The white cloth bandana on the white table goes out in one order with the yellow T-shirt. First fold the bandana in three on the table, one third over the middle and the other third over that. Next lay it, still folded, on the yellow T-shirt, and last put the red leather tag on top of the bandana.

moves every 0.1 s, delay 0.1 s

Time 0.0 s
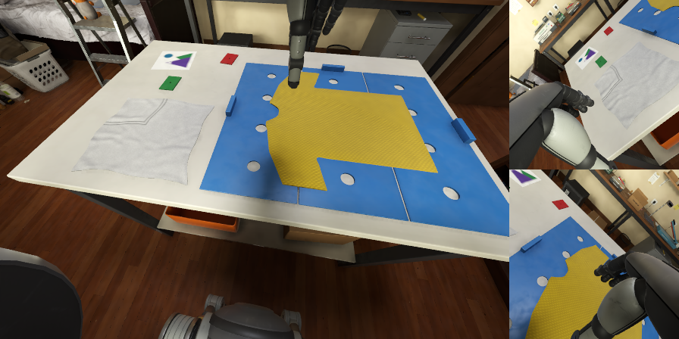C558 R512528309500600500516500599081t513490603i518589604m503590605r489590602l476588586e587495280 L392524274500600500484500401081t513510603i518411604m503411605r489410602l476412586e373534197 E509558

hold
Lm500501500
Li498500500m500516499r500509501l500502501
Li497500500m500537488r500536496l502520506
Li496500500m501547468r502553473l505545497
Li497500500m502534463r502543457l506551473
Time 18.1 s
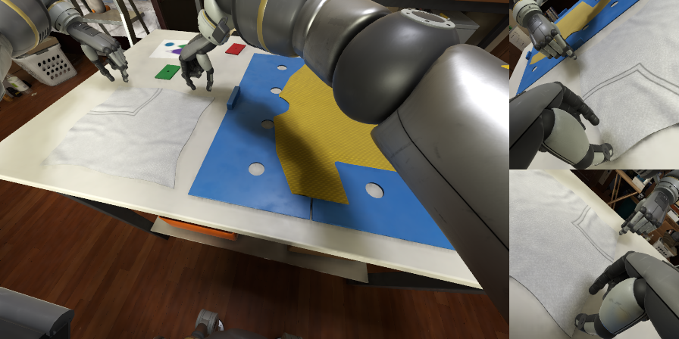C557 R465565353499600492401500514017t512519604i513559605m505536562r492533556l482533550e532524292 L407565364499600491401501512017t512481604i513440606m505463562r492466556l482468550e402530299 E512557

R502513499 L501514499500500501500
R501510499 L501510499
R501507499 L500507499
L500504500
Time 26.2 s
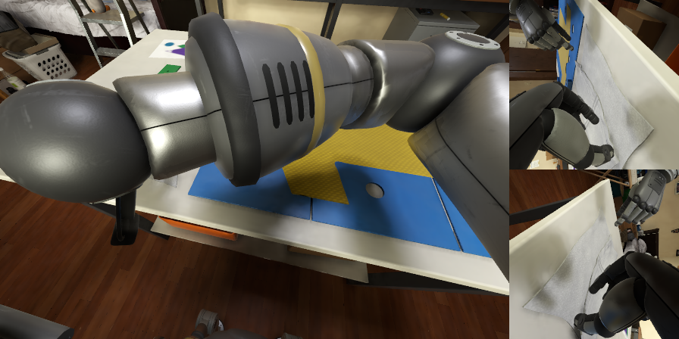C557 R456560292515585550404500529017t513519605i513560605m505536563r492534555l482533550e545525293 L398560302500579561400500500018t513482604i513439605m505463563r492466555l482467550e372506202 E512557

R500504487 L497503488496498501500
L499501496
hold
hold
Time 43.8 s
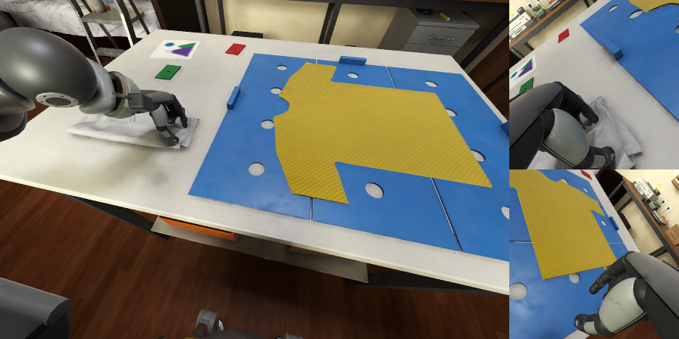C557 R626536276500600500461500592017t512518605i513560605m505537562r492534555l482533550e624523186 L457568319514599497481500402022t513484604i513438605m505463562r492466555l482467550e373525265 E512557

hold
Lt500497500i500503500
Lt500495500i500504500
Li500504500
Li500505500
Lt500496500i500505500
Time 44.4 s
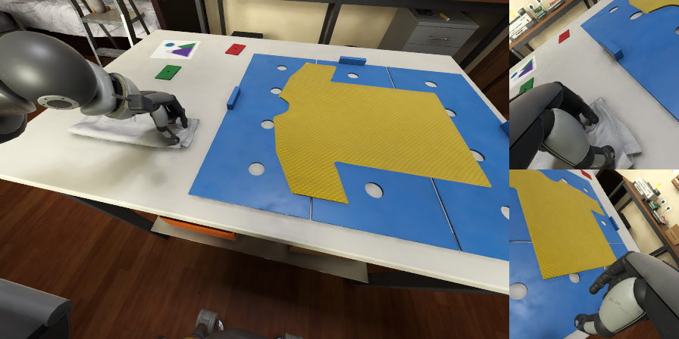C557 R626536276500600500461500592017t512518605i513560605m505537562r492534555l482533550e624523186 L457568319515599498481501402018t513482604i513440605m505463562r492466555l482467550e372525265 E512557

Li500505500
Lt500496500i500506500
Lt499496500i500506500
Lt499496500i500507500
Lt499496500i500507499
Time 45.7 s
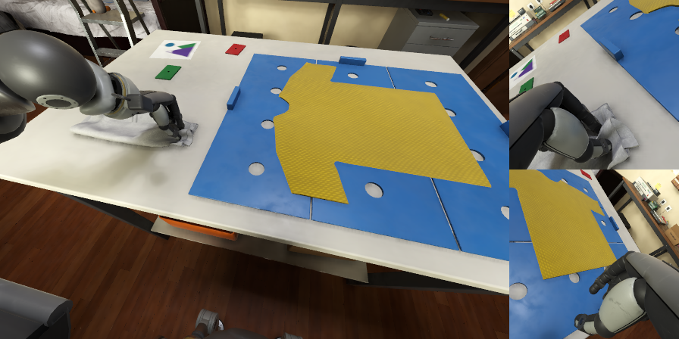C557 R626536276500600500461500592017t512518605i513560605m505537562r492534555l482533550e624523186 L457568319515599497481500402004t513476605i514457605m505463562r492466555l482467550e372525265 E512557

Lt500485497i502511496m500500497r500500498l501500498
Lt501481495i503515493
L499502500t501482494i502515493m500500497r500500497
L499499500499500498500i502515493m500500497l501500498
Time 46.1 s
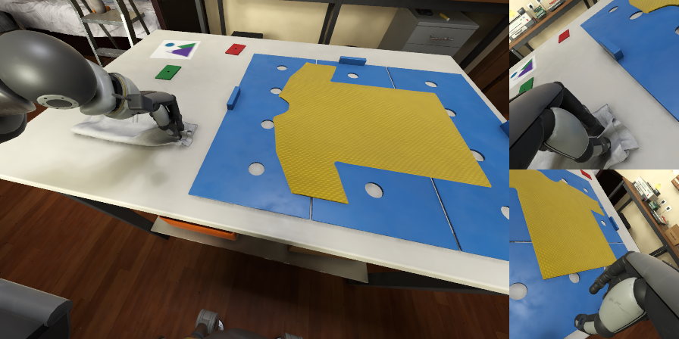C557 R626536276500600500461500592017t512518605i513560605m505537562r492534555l482533550e624523186 L457568319515599497481500402000t513473605i515459605m505463560r492466554l482467549e372525265 E512557

L499493501499499495500r500500498
L498486501499499492500m500500497r500500498l500500498
L498482501499500491500r500500498l500500498
L497481500498501490500m500500498r500500498l500500498
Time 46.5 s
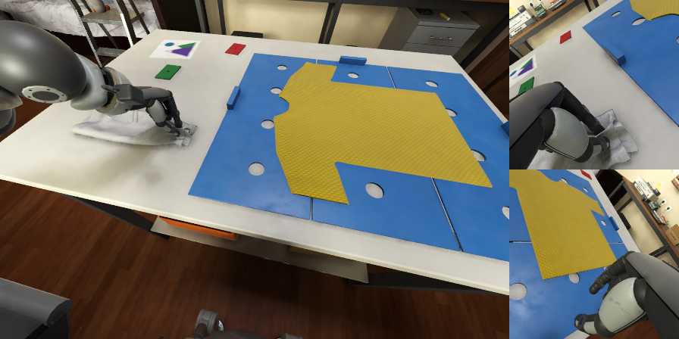C557 R626536276500600500461500592017t512518605i513560605m505537562r492534555l482533550e624523186 L457564319523597496482500402000t513472604i515459605m505463556r492466551l483467546e371524261 E512557

L497485501499500492500m500500498r500500498l500500498
Lm500500498r500499498
L500499500l500499499
Lm500499499l500499499
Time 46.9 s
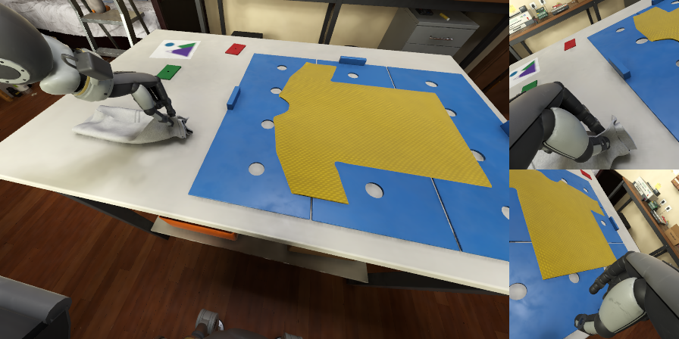C557 R626536276500600500461500592017t512518605i513560605m505537562r492534555l482533550e624523186 L456559319532595495482500402000t513472604i515459605m505463554r492466549l482467544e369523257 E512557

Lm500499499r499499499
Ll500499499
L500499500
L500491500499501497500r500499499
L499481501498501493500
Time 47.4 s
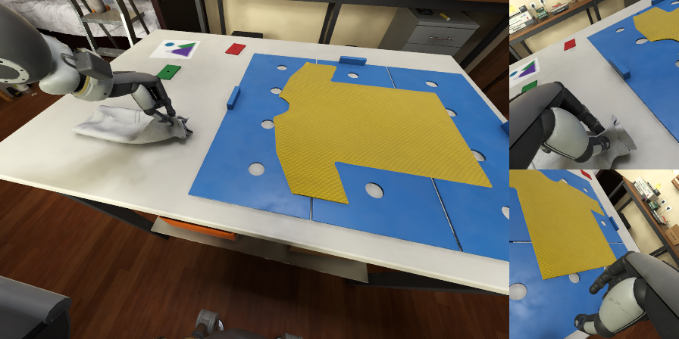C557 R626536276500600500461500592017t512518605i513560605m505537562r492534555l482533550e624523186 L457558319533594494481500402000t513472604i515459605m505462553r491465547l482465543e369523257 E512557

L500471501498501491500
L502464502498500491500
L507457503498500492500
L513452503498501492500
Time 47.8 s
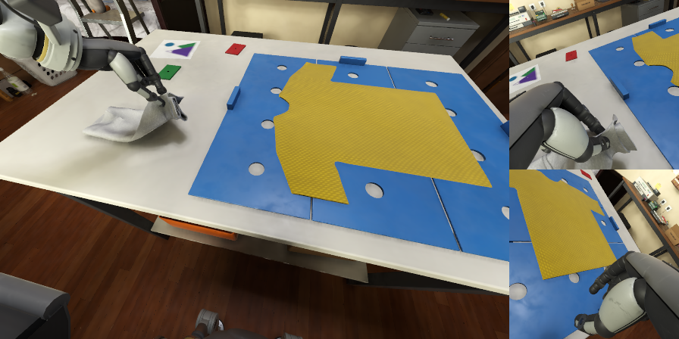C557 R626536276500600500461500592017t512518605i513560605m505537562r492534555l482533550e624523186 L458543319545589491481500402000t513472604i515459605m505462553r492464547l482465543e369522257 E512557

L518451504498501491500
L522453506498501491500
L527456507498501491500
L530458507499500491500
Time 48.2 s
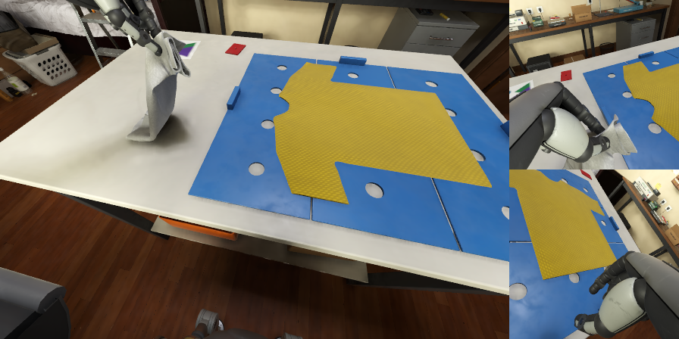C557 R626536276500600500461500592017t512518605i513560605m505537562r492534555l482533550e624523186 L468523321555582488479499402000t513472604i515459605m505462553r492464547l482465543e374518268 E512557

L532460507499500492500
L534462508498501492500
L534464508498501492500
L532467507499500493500e526493531
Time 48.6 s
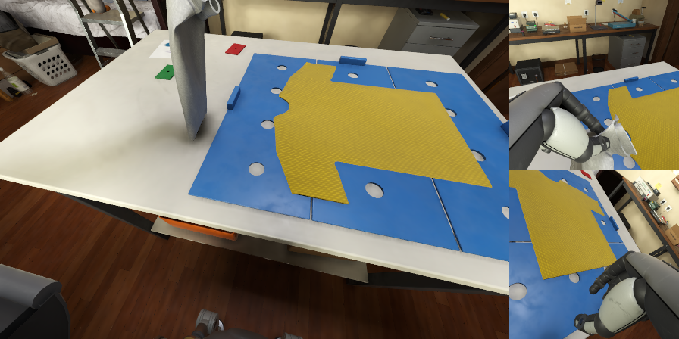C557 R626536276500600500461500592017t512518605i513560605m505537562r492534555l482533550e624523186 L482506324564575485478499402000t513472604i515459605m505462553r492464547l482465543e384513282 E512557

L526472505500500495500e524492525
L522479505
L519487508500500500500
L520496512
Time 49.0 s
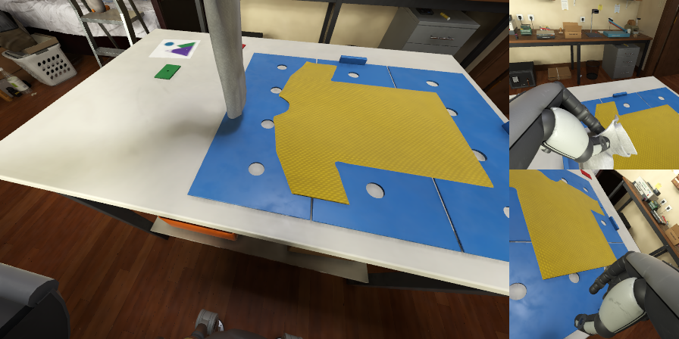C557 R626536276500600500461500592017t512518605i513560605m505537562r492534555l482533550e624523186 L492496327567572485478500402000t513472604i515459605m505462553r492464547l482465543e393509291 E512557

L526502517
L533504519
L539505517501500501500
L541508515e532493518
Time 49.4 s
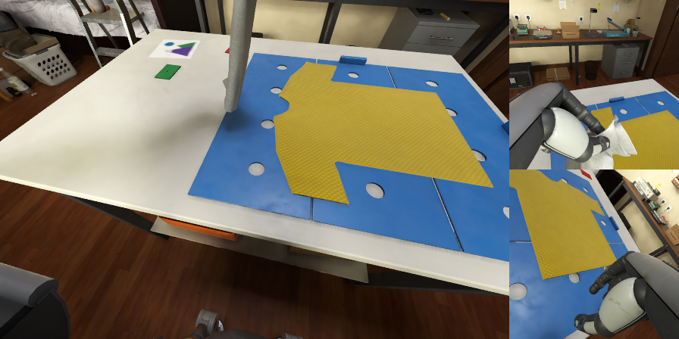C557 R626536276500600500461500592017t512518605i513560605m505537562r492534555l482533550e624523186 L505497334567573485478500402000t513472604i515459605m505462553r492464547l482465543e405508300 E512557

L542511510
L542514505
L543518501500499501500
L542519498
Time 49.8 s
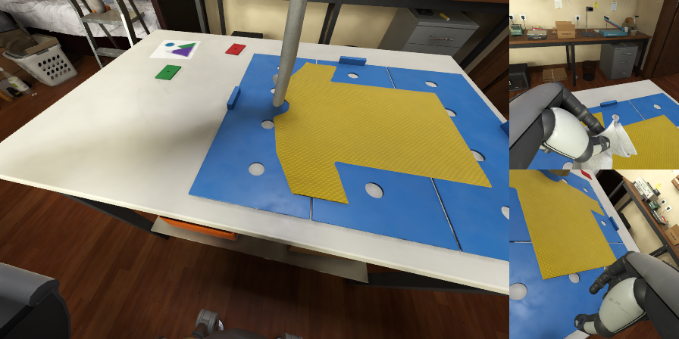C557 R626536276500600500461500592017t512518605i513560605m505537562r492534555l482533550e624523186 L523503337566574485478500402000t513472604i515459605m505462553r492464547l482465543e419507306 E512557

L541520495e530500510
L540521494
L539522493501500501500
L538525493
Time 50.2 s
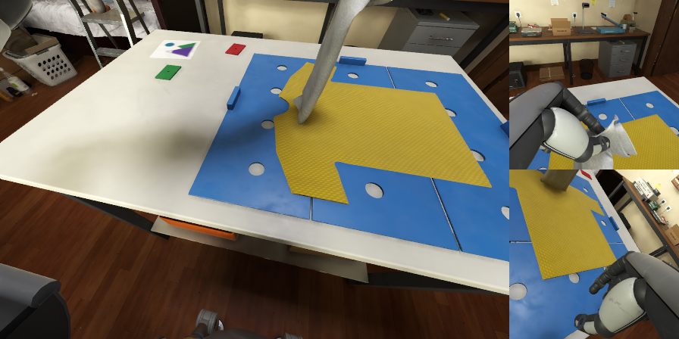C557 R626536276500600500461500592017t512518605i513560605m505537562r492534555l482533550e624523186 L540513335565574485478500402000t513472604i515459605m505462553r492464547l482465543e432508310 E512557

L537526493
L536527492e530507505
L535528492500500501500e530508504
L534530493e530511503
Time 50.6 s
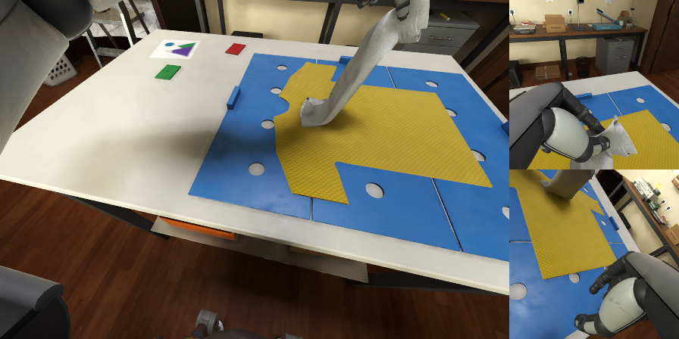C557 R626536276500600500461500592017t512518605i513560605m505537562r492534555l482533550e624523186 L556523331565575486478500402000t513472604i515459605m505462553r492464547l482465543e445511313 E512557

L533532493e529511501
L532531493e528513500
L531532492e529516499
L530535494500500501500e529518498
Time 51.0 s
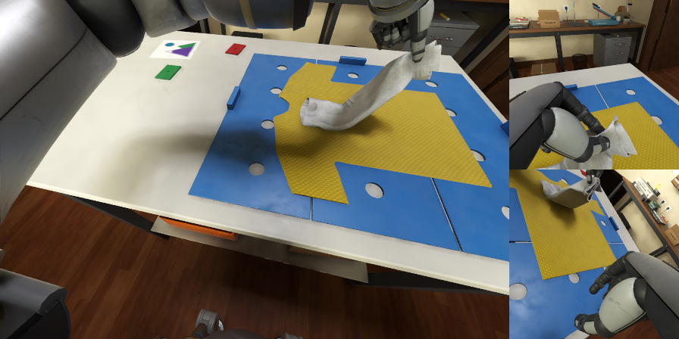C557 R626536276500600500461500592017t512518605i513560605m505537562r492534555l482533550e624523186 L570537328564575485478500402000t513472604i515459605m505462553r492464547l482465543e457517313 E512557

L529535494e529517497
L529534493
L529534494501500501500
L528534494
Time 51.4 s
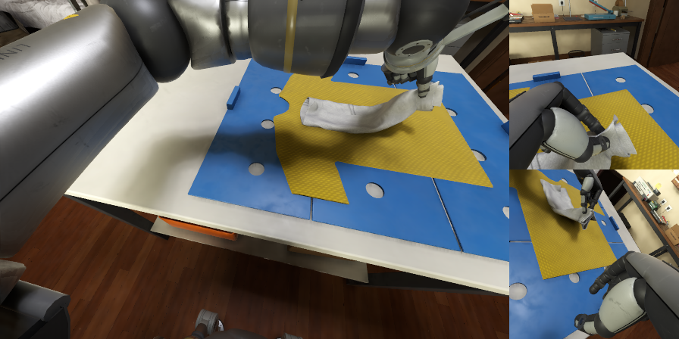C557 R626536276500600500461500592017t512518605i513560605m505537562r492534555l482533550e624523185 L582552325563576486478500402000t513472604i515459605m505462553r492464547l482465543e470525311 E512557

L525531494e526515492
L521526495
L516518497
L511512497500500501500t501484495
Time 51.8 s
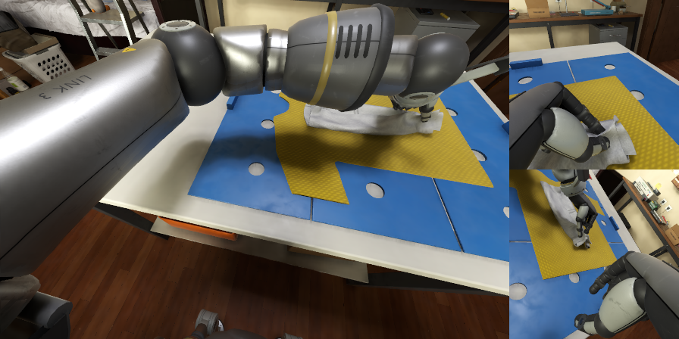C557 R626536276500600500461500592017t512518605i513560605m505537562r492534555l482533550e624523185 L591563323563576486478500402000t513472604i515459605m505462553r492464547l482465543e479531308 E512557

L505506499t501489497i501508497m500501502r500500501l500500501
L501502500t500500499i499494500m500502506r500501503l501501505
Lt500507500i498484500m500500506r500502507l500501504
Lt500508500i498483500m500500507r500501504l500501505
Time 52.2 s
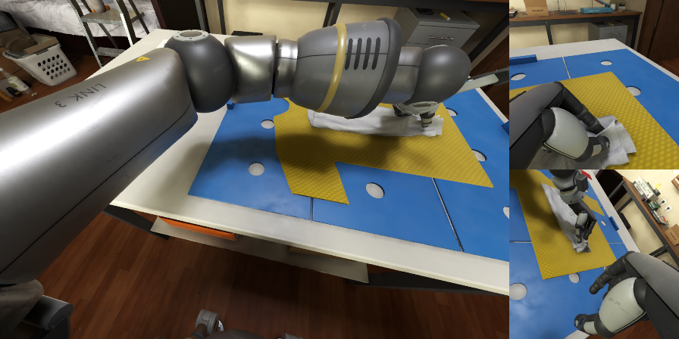C557 R626536276500600500461500592017t512518605i513560605m505537562r492534555l482533550e624523186 L593564323562577486478500402002t513473604i514453605m505463558r492465551l482466546e480531307 E512557

hold
L500500500i500495500r500500502l501501502
Ll500500501
Li500501500l500500501
Lr500500502
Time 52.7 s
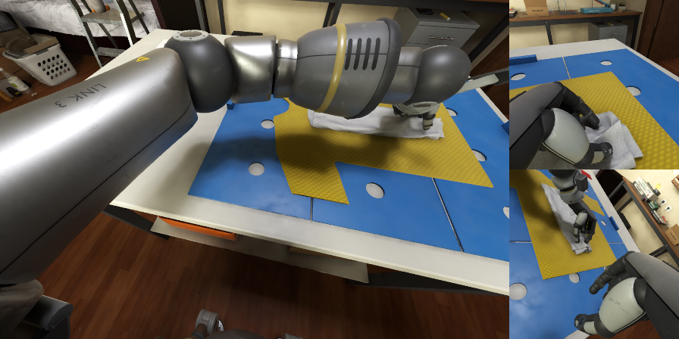C557 R626536276500600500461500592017t512518605i513560605m505537562r492534555l482533550e624523186 L593564323562577486478500402015t513480604i513442605m505463562r492466556l482467550e480531307 E512557

hold
Lr500500501
hold
L500499500
L500493500
L499485500
L498476502501499500500e498484501
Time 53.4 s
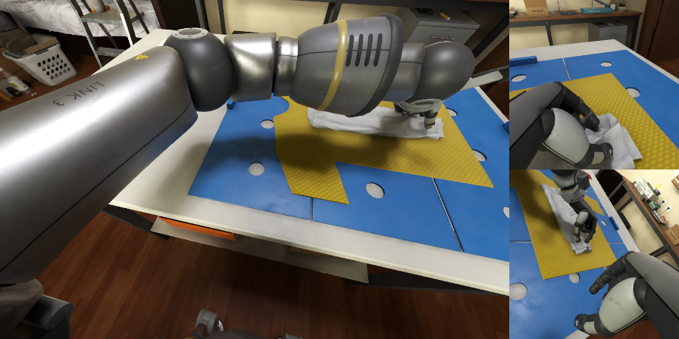C557 R626536276500600500461500592017t512518605i513560605m505537562r492534555l482533550e624522185 L593561323562577486478500402015t513480604i513442605m505463562r492466556l482467550e480530307 E512557

L495469505502499501500e497478502
R500500500 L488462510503499503500e492474503
L480461517504499505500e486473505
L472465525506499505500e479476506
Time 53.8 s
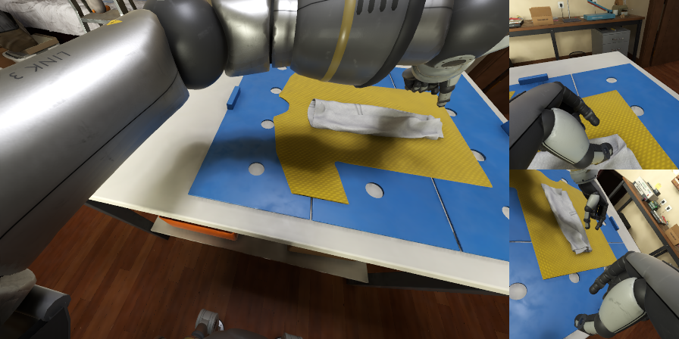C557 R626536276500600500461500592017t512518605i513560605m505537562r492534555l482533550e624523186 L588547327559580490480503402015t513480604i513442605m505463562r492466556l482467550e477520308 E512557

L467474530506499505500e474482507
L463481533505498505500e471487507
L461488534505498505500t500499500i500501500e469490506
L461491535506498505500t500496500i500505500e469492505
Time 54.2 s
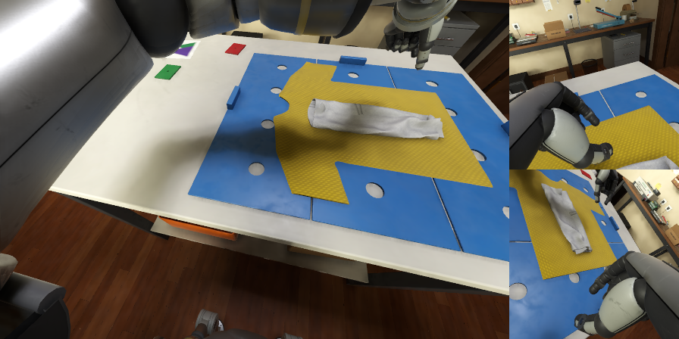C557 R626536276500600500461500592017t512518605i513560605m505537562r492534555l482533550e624522185 L572538341553584498481510402015t513480604i513442605m505463562r492466556l482467550e465514311 E512557

L460492535506498505500t500496500e470494504
L460495535505499505500t500496500i500505500e471496503
L460496535505499505500t500496500i500505500e472497502
L459498533506498505500i501505500e473498501
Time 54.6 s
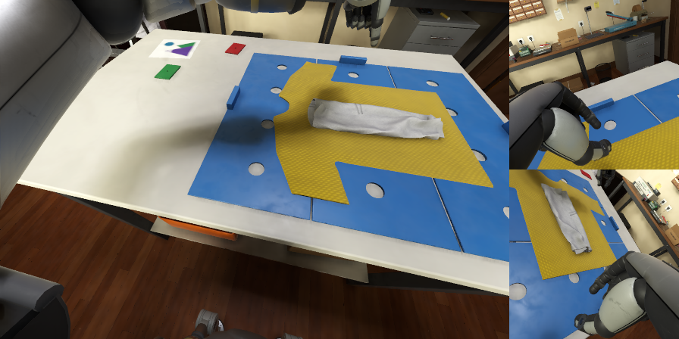C557 R626536276500600500461500592017t512518605i513560605m505537562r492534555l482533550e624523186 L555536356547588507483517403007t513475604i513448605m505463562r492466556l482467550e453512313 E512557

L459501533506498505500t500497500i501505500e473500500
L459502534506498505500t500496500i501505500e474501499
L458504533505498505500t500496500i500505500e475503499
L458507532505498505500t500496500i501505499e476504499
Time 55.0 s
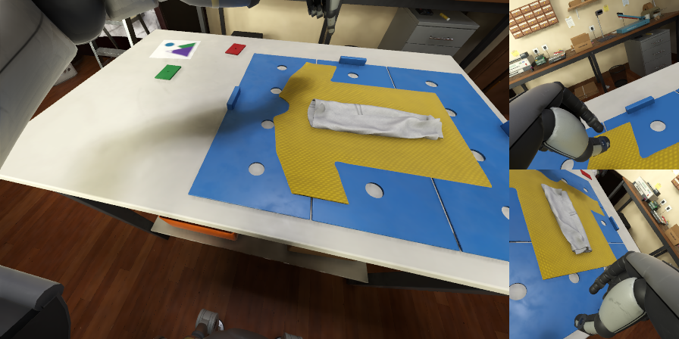C557 R626536276500600500461500592017t512518605i513560605m505537562r492534555l482533550e624523186 L535537373540590516484525404000t513470604i514455606m505463562r492466556l482467550e442512313 E512557

L458509532506498505500t500496500e477505498
L459509531506499505500t500496500e478505497
L458510531506499505500t500496500i500501500e480505497
L458511531505498505500t500495500e482506497
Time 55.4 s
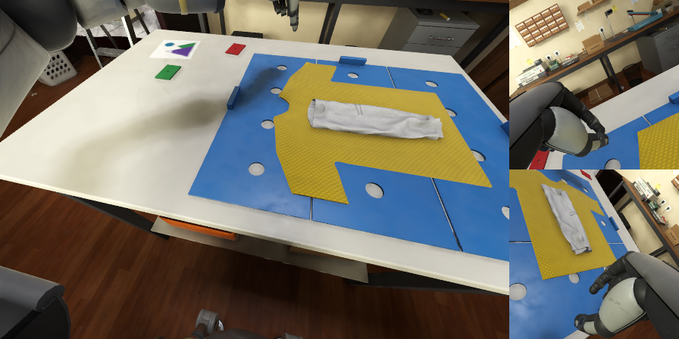C557 R626536276500600500461500592017t512518605i513560605m505537562r492534555l482533550e624523186 L520541385533591524484531406000t513467605i515456605m505463562r492466556l482467550e432514312 E512557

L458511531505498505500t500496499i500504499r500500499e484506497
L458510531506498505500t501490496i501510496m500500498r500500498l501500498e485506497
L458510531506498505500t500495498i500506498m500500497r500500497e488507498
L459512532506498505500l501500498e491508498
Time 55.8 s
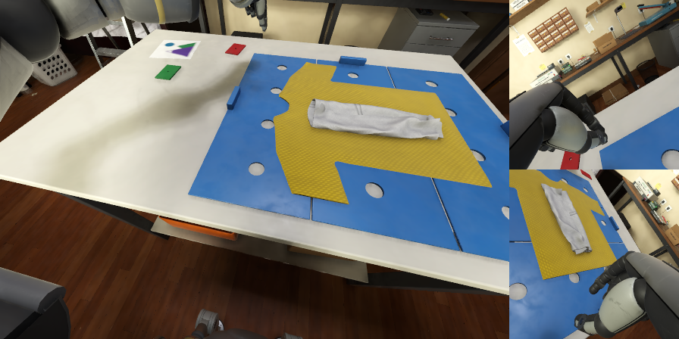C557 R626536276500600500461500592017t512518605i513560605m505537562r492534555l482533550e624523186 L499546400525591533484538409000t512466604i514457605m505463560r492466553l482467548e426517310 E512557

L461513533506498504500i501505499m500500497r500500498l500500498e496508500
L464515534506498504500r500499498e502509501
L468519535505498505500i501505498l500499499
L477519532506498505500t501496498
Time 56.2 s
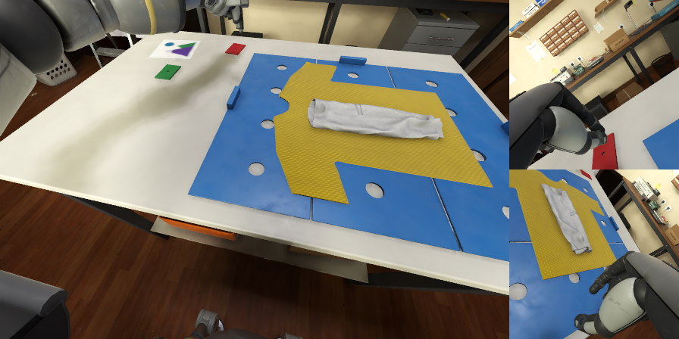C557 R626536276500600500461500592017t512518605i513560605m505537562r492534555l482533550e624523186 L486552413519590540484543411000t512466604i514457605m505463558r492465551l482467547e427521311 E512557

L486518527506498505500
L493516520506498505500i501504499
L498512514505499505500
L500506507503499503500
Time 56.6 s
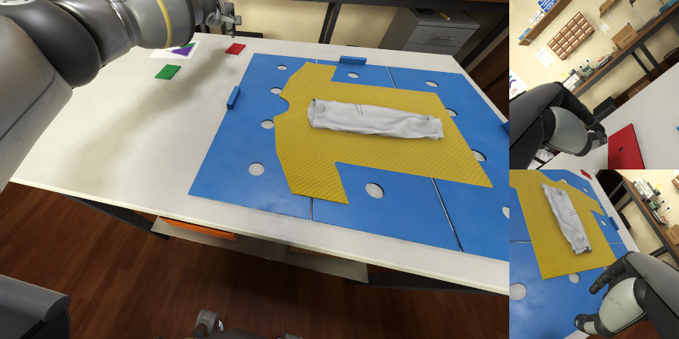C557 R626536276500600500461500592017t512518605i513560605m505537562r492534555l482533550e624523186 L481558422512587548482549415000t513466604i515457606m505463557r492465551l482466547e435526312 E512557

hold
L499500501
hold
L500500500t500496499i500503499
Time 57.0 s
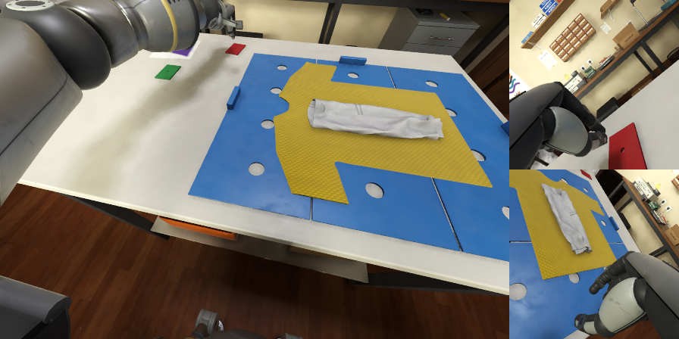C557 R626536276500600500461500592017t512518605i513560605m505537562r492534555l482533550e624523186 L481559423511587549482550415000t513466604i515457605m505463557r492465551l482466547e436526313 E512557

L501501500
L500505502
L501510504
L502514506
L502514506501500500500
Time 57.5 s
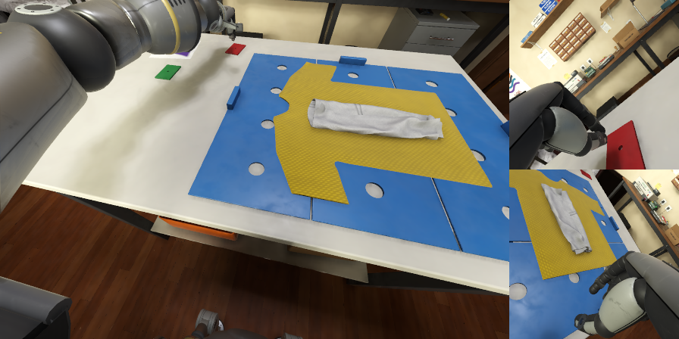C557 R626536276500600500461500592017t512518605i513560605m505537562r492534555l482533550e624523186 L482562424511587549482550415000t512466604i514457605m505463557r492465551l482466547e439528313 E512557

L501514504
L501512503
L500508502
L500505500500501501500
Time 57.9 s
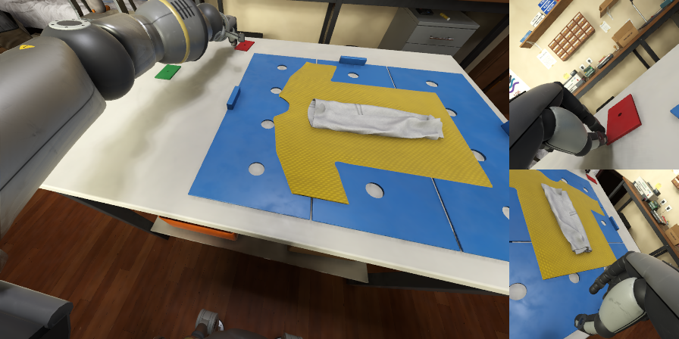C557 R626536276500600500461500592017t512518605i513560605m505537562r492534555l482533550e624523186 L482567426511586549482550416000t512466604i514457605m505463557r492465551l482466547e443532313 E512557

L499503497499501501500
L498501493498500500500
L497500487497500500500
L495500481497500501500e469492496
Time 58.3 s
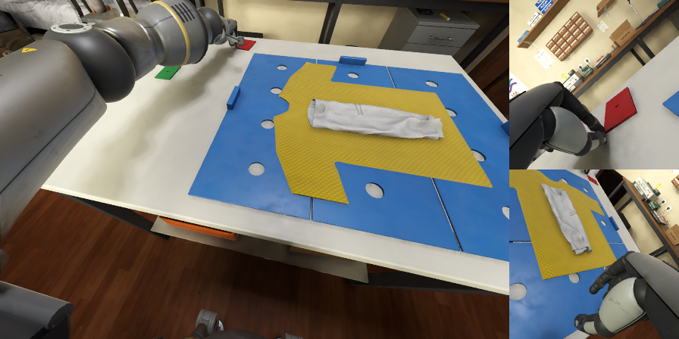C557 R626536276500600500461500592017t512518605i513560605m505537562r492534555l482533550e624523186 L482568423510588547481548414000t512466604i514457606m505463557r492465551l482466547e438531313 E512557

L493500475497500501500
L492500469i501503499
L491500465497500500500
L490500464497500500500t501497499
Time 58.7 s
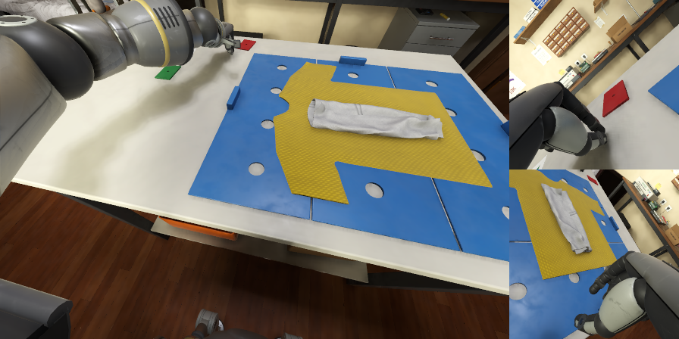C557 R626536276500600500461500592017t512518605i513560605m505537562r492534555l482533550e624523186 L479568412509589545481546413000t512466604i515457606m505463557r492465551l482466547e421529309 E512557

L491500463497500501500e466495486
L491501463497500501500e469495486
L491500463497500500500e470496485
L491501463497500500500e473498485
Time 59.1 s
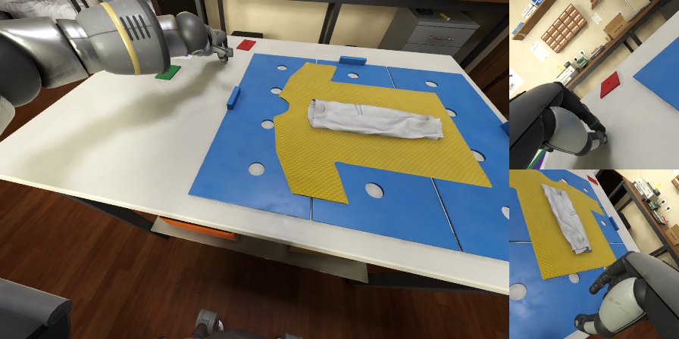C557 R626536276500600500461500592017t512518605i513560605m505537562r492534555l482533550e624523186 L474568397508591541481542411000t513466604i515457606m505463557r492465551l482466547e407528303 E512557

L491501464497500501500e475497484
L491501465497501501500
L492501470497501501500
L494501476497500500500
